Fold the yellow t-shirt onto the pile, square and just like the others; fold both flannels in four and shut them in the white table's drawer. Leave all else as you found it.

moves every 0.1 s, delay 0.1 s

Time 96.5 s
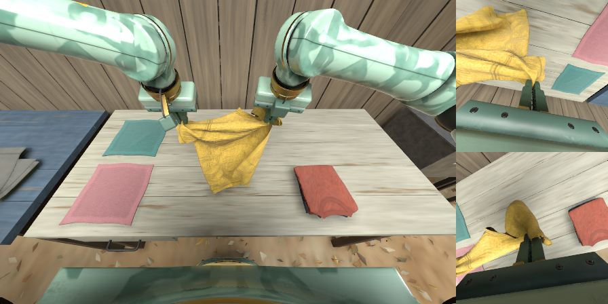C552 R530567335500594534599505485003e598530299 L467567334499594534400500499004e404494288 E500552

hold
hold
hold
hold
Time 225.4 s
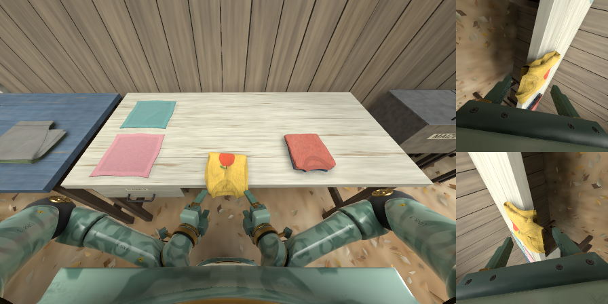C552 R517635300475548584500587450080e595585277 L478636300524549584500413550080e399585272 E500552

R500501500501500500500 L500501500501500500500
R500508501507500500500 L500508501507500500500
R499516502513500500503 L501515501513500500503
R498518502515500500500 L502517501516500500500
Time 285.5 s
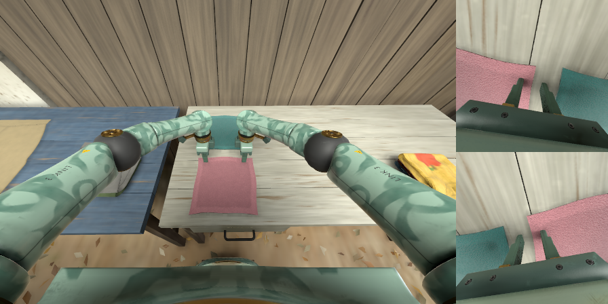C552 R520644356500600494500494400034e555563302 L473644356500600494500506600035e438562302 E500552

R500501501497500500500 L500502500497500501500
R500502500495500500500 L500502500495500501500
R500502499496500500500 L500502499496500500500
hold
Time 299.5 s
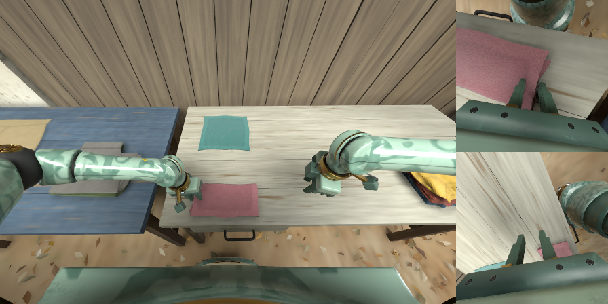C552 R565610304500599514474513404029e628535269 L467644307521598500402521500024e394559288 E500552

L502500500500500499493
L503500500
L503500500500500500496
L502500499
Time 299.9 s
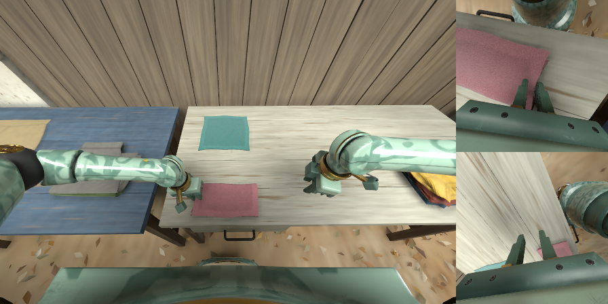C552 R565610304500599514474513404029e628535269 L468644307522598500402522500015e394559288 E500552

L502500499500500500494
hold
L502501500500500500497
L503501500
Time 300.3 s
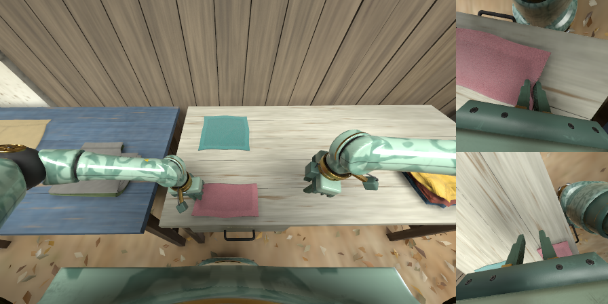C552 R565610304500599514474513404029e628535269 L469644307522598500402522500009e394559288 E500552

L503502499
L502502499
L502502499
hold
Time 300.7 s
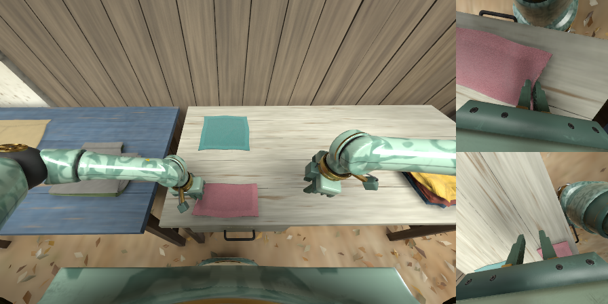C552 R565610304500599514474513404029e628535269 L470644307522598500402522500007e395559288 E500552

hold
hold
L501495499500500502500
L503489499500500504500
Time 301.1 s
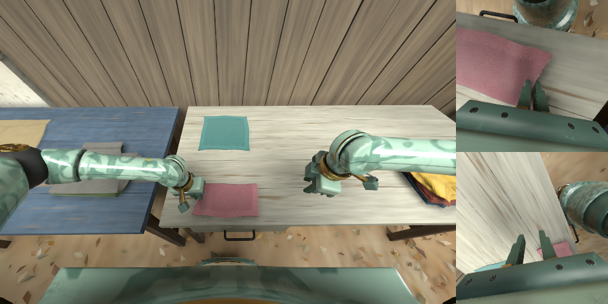C552 R565610304500599514474513404029e628535269 L471643307521598500402521500006e396559289 E500552

L504485499500500505490
L506483500500500505500e509487512
L507483500500500504500e512486513
L509483500500500504500
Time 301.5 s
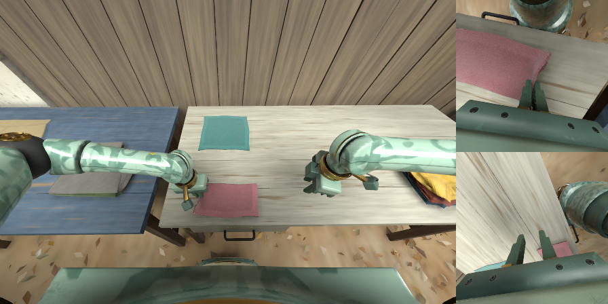C552 R565610304500599514474513404029e628535269 L473637306515599500401515500004e398555292 E500552

L511483500500500505500
L512484499500500505500
L508490499
hold
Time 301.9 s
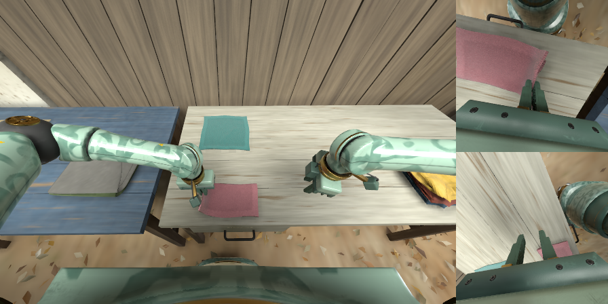C552 R565610304500599514474513404029e628535269 L477630306509600500400509500004e405549298 E500552

hold
L499499500
L501498500500500501500
L509492500500500504500
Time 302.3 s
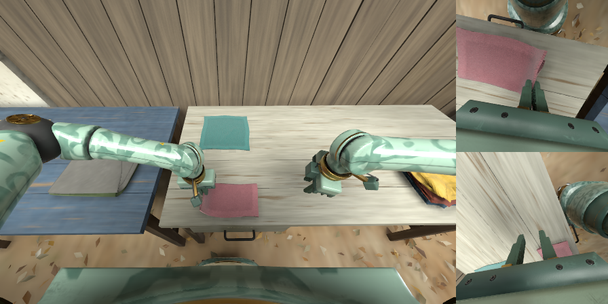C552 R565610304500599514474513404029e628535269 L478629306509600500400509500004e406549298 E500552

L516487500500500507500
L520486500500500507500
L520488499500500507500
L519491500500500506500
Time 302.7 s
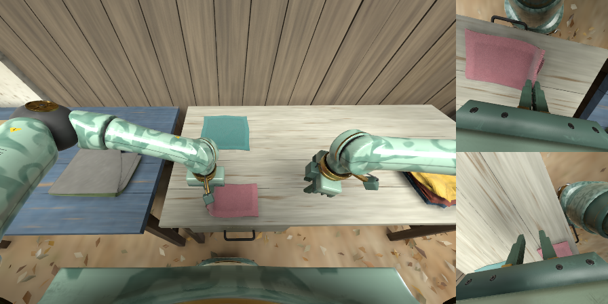C552 R565610304500599514474513404029e628535269 L484625306500600500400500500004e414545303 E500552

L518494500500500505500
L517496500500500505500
L516497500500500505500
L517497499500500505500
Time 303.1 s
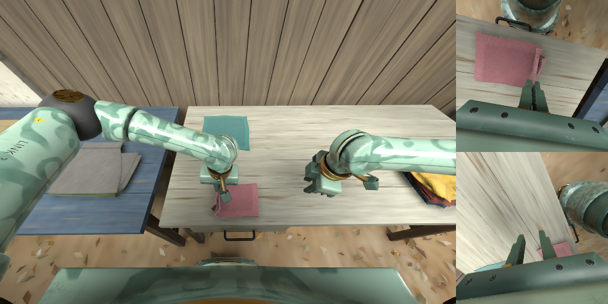C552 R565610304500599514474513404029e628535269 L493622306492600500400492500004e430541307 E500552

L517498499501500505500
L518500499501500505500
L519502500500500505500
L521505500500500506500
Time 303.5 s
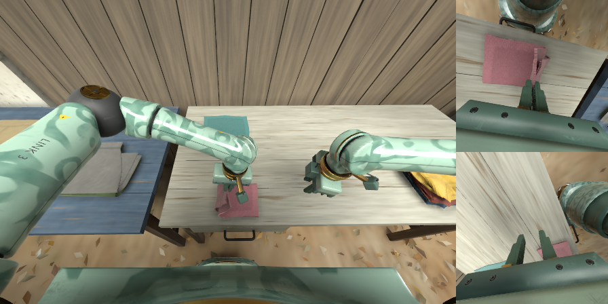C552 R565610304500599514474513404029e628535269 L501622306484599500401484500004e443540307 E500552

L521508499500500506500
L522510499501500506500
L520510500501500506500
L513506500500500504500
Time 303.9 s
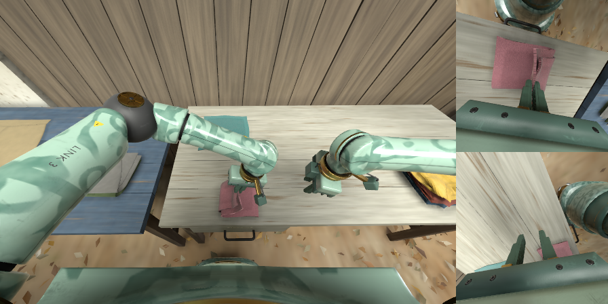C552 R565610304500599514474513404029e628535269 L509626306476597500403476500004e454542306 E500552

hold
hold
hold
hold
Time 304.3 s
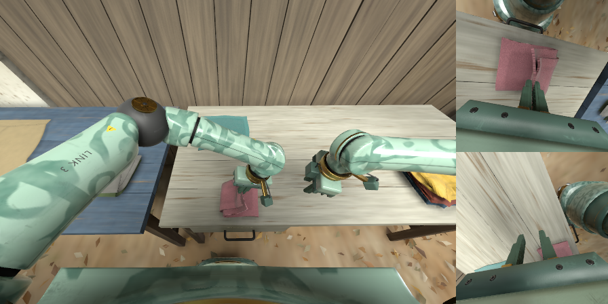C552 R565610304500599514474513404029e628535269 L511627306474597499403474500004e460544304 E500552

R506500501 L506503499501500501500
R512500502 L512507499501500503500
R515500503 L515510499
R516499503 L514510499500500502500
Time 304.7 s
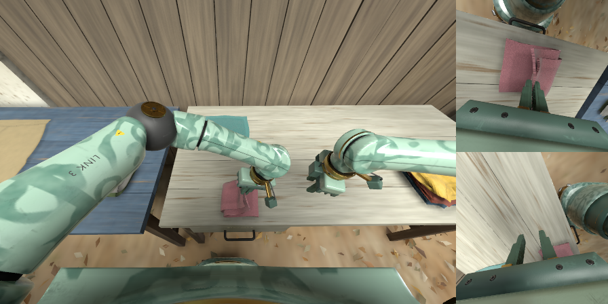C552 R569610305500599514474513404029e630535265 L515629306472596500404472500004e465546302 E500552

R515499504 L513511499500500502500e515517490
R515499505 L513511499501500502500e514522489
R516500505 L512512499501500502500e514520488
R517500505 L512512500e513518487
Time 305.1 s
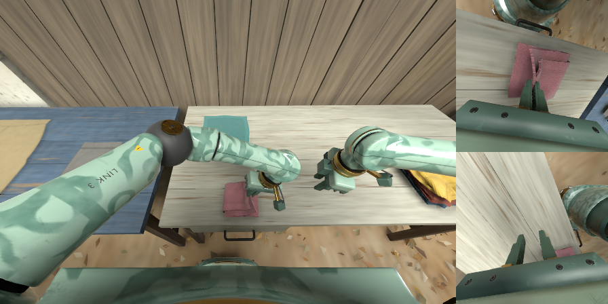C552 R576610307499599514474513404029e633535260 L521634306469595500405469500004e472554297 E500552

R518499505 L511513500e513520487
R516499505 L510514499501500501500e512519486
R510500504 L506509499e509512491
hold
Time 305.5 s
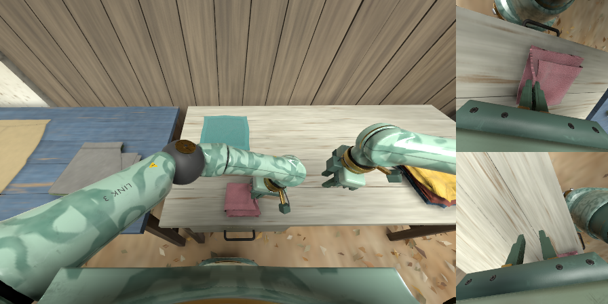C552 R582610309499599514474513404029e634535256 L524640306467594500406467500004e476560293 E500552

hold
hold
hold
hold
L501500500500500500510
